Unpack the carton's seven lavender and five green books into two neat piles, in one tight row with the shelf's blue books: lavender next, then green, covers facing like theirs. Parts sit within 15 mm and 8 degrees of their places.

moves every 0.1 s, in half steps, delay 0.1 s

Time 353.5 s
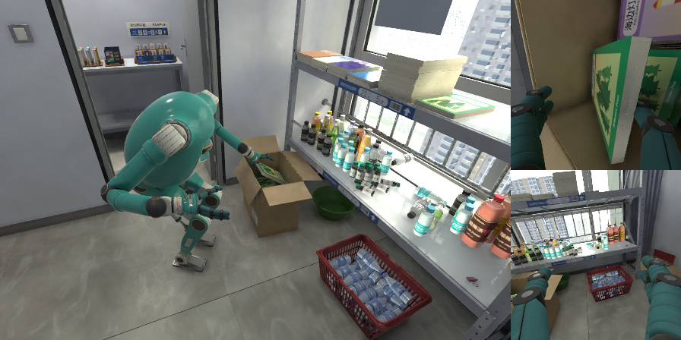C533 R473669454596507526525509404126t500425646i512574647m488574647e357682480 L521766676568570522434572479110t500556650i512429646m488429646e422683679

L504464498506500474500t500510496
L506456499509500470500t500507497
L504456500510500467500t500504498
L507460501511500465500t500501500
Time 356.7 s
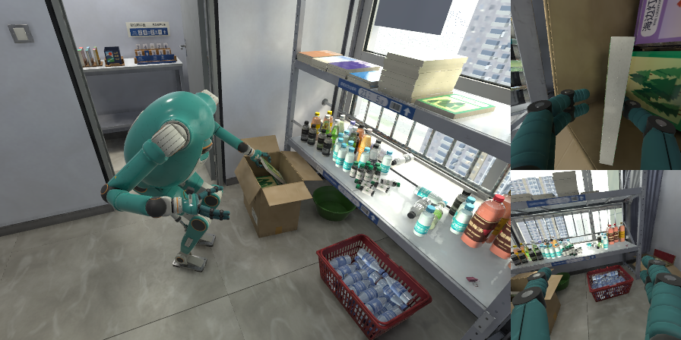C533 R473669454596507526525509404126t500425646i512574647m488574647e357682480 L525761677574564524440577480036t500538648i512485642m488485642e422684678

L524526507t500505499i500497506m500497506e527516492
L528534510t500499501i500480506m500480506
L527528508t500497502i500476504m500476504
Lt500492501i500486501m500486501
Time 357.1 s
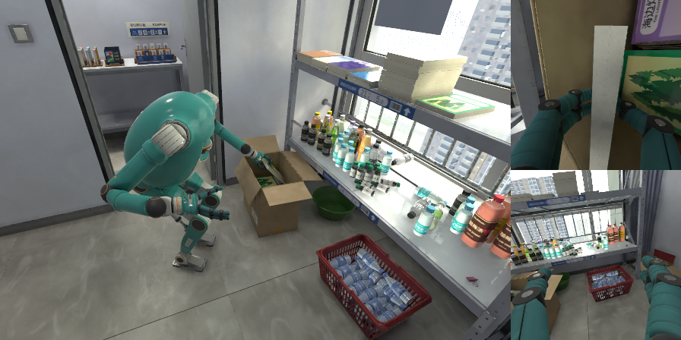C533 R473669454596507526525509404126t500425646i512574647m488574647e357682480 L529767679572565523438576480027t500532645i512488646m488488646e428686678

Lt500492501i500496500m500496500
Lt500493500i500502500m500502500
Lt500494499
hold
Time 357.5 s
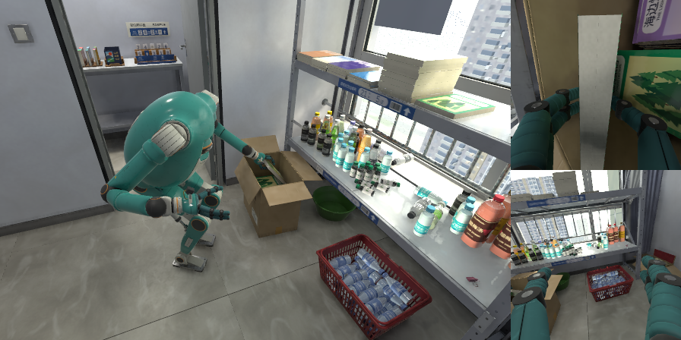C533 R473669454596507526525509404126t500425646i512574647m488574647e357682480 L531769679572565523438576480035t500526647i512474647m488474647e429687677

Lt500493499i500502500m500503500
L503504501t500496499i500506500m500506500
L508508502t500497499m500506500
L508506502t500499499i500506499m500506499
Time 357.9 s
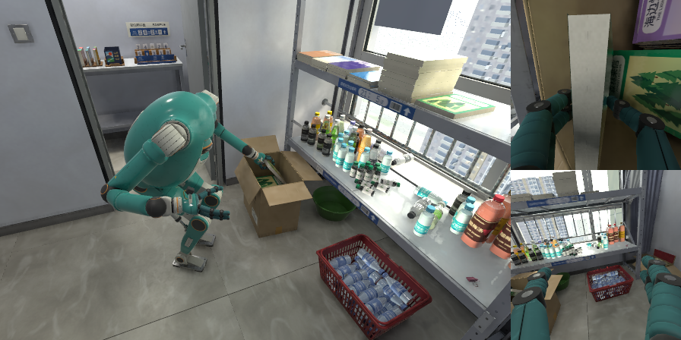C533 R473669454596507526525509404126t500425646i512574647m488574647e357682480 L531769679572565523438576480028t500523646i512477647m488478647e429688676

Li500506499m500506499
Li500505500m500506500
Li500504500m500505500
Lt500499499i500504500m500505500
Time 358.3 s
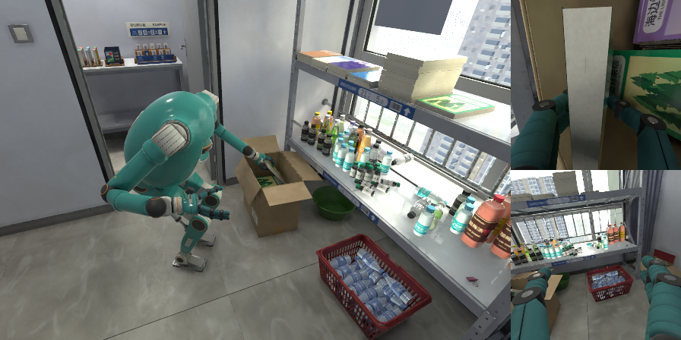C533 R473669454596507526525509404126t500425646i512574647m488574647e357682480 L532770679572565523438576480022t500524646i512485647m488486647e430688676

Li500505500m500505500
Lt500499500i500505500m500505500
Lt500499500i500505500m500505500
Lt500499500i500505500m500506500
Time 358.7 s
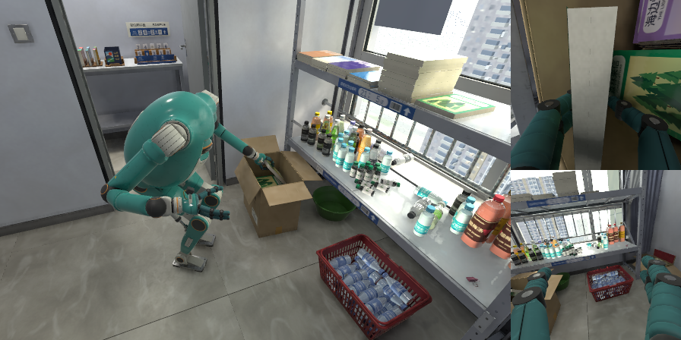C533 R473669454596507526525509404126t500425646i512574647m488574647e357682480 L532770679572565523438576480019t500525646i512489647m488490647e430688676

L501498502i500505500m500500499
Lt500491497i500504498m500505497
Lt500479493i500511495m500512494
Lt500469487i500517490m500519490
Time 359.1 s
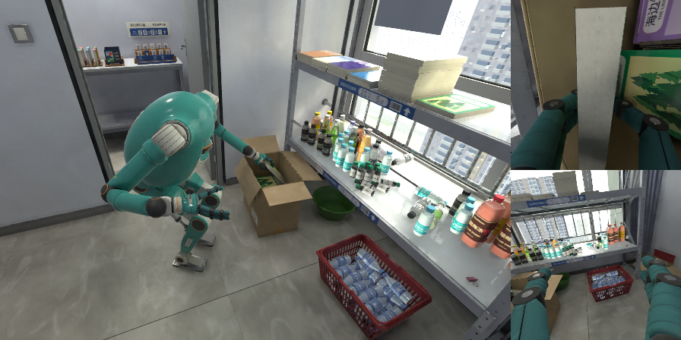C533 R473669454596507526525509404126t500425646i512574647m488574647e357682480 L532770679572565523438576480016t500527646i512493647m488493646e430688676

L500498500t500469486i500519489m500520489
Lm500521489
hold
Lt500471487
L500496500
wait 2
L494482497
L486460494
